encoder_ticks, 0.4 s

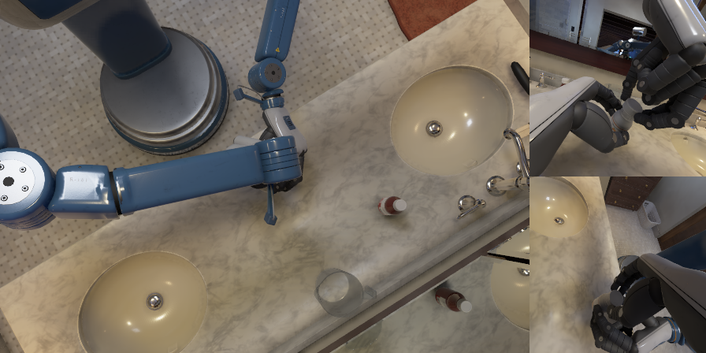R joints 93 -1 -108 73 -74 89 24, 693 140 213, 22 25 -94, -64 -69 -33, 34, tips 21 38 176, 34 93 178, 9 94 178, -14 61 79, -31 59 72. L joints 8 46 -39 114 -25 -27 124, 706 160 151, 50 -70 -51, -86 -40 -31, 43, tips 20 -33 176, 33 -96 178, 8 -97 177, -14 -61 79, -31 -59 72. Torso joints 544. Camera 780 104 1247, -8 5 -100, 52 85 0
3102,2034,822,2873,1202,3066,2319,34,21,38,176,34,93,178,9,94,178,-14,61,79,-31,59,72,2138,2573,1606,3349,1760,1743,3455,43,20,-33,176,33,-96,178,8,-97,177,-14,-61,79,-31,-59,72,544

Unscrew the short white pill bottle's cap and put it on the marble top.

3102,2034,822,2874,1203,3065,2321,19,23,57,171,32,82,175,9,84,173,-14,62,78,-30,59,72,2139,2572,1605,3349,1760,1743,3454,27,22,-64,168,31,-82,174,8,-84,173,-15,-60,80,-30,-59,73,544
